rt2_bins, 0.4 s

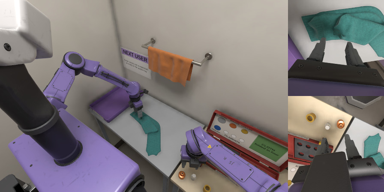R 352 -236 952, 0 0 -100, -47 88 0, 46. L 507 190 879, -2 -6 -100, -41 -91 7, 53. Base. Camera 34 -278 1638, 56 48 -68, 60 -80 -7

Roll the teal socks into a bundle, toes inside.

0 128 128 128 128 128 128 131 84 62 129 137 124 81 111 128 128 128
